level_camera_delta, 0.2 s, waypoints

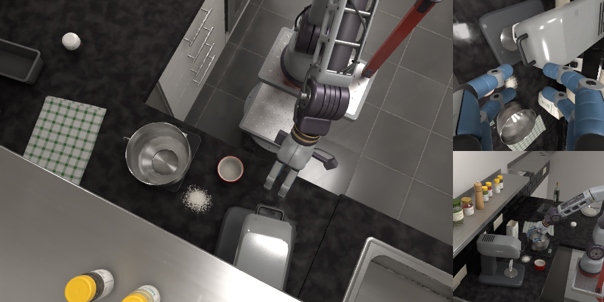R 125 868 137, -24 83 -51, -47 -56 -69, 38, tips 18 -28 147, 18 27 147, -18 27 147, -18 -27 147. Camera 1259, 0 97 24, 100 0 0

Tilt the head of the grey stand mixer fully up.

R503528495500484505502t500500500i500501500m500501500r500499500
